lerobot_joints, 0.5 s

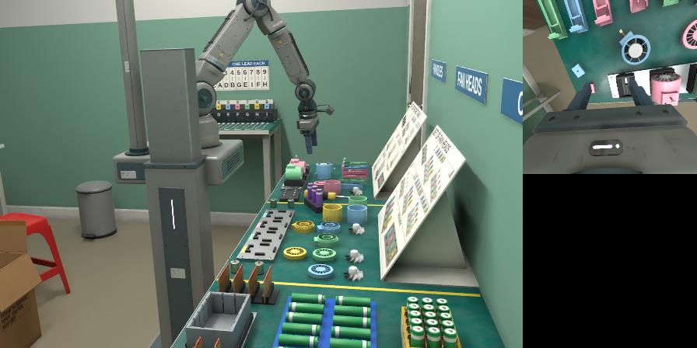R joints 43 34 -11 122 41 19 7, 358 -353 909, 19 -8 -98, -97 13 -20, 70. Torso joints 583. Base. Camera -1531 -552 1285, 95 20 -24, 20 -98 -4
{"j1.pos": 43.2, "j2.pos": 34.0, "j3.pos": -11.5, "j4.pos": 121.8, "j5.pos": 41.4, "j6.pos": 18.9, "j7.pos": 7.3, "grip.pos": 64, "t1.pos": 582.5, "forward.pos": 0.0, "left.pos": 0.0, "turn_left.pos": 0.0}

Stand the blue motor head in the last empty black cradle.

{"j1.pos": 50.4, "j2.pos": 48.5, "j3.pos": -12.6, "j4.pos": 92.6, "j5.pos": 23.7, "j6.pos": 61.6, "j7.pos": -1.5, "grip.pos": 64, "t1.pos": 582.5, "forward.pos": -0.1, "left.pos": 0.0, "turn_left.pos": 0.0}
